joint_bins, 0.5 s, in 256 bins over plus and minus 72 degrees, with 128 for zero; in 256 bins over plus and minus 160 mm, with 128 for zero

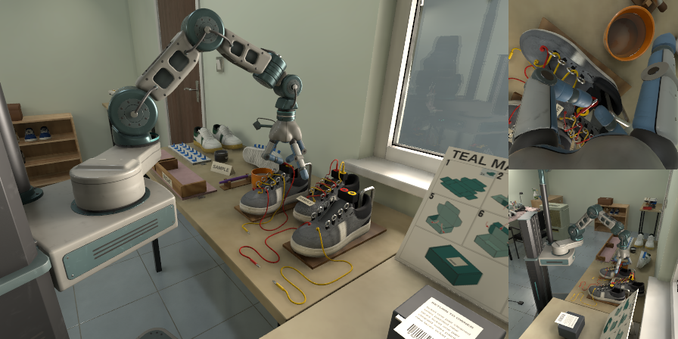R joints -34 66 37 89 0 54 -3, 572 -141 123, 0 0 -100, 88 -48 0, 13, tips 0 -16 127, 118 0 143, 0 16 127, -118 0 144. Torso joints 587. Base. Camera -229 -583 456, 77 54 -35, 58 -82 0

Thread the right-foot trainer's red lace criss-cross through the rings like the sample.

130 130 128 129 128 127 124 21 128 128 128 128 128 127 128 128 128 126 128 127 128 128 128 128
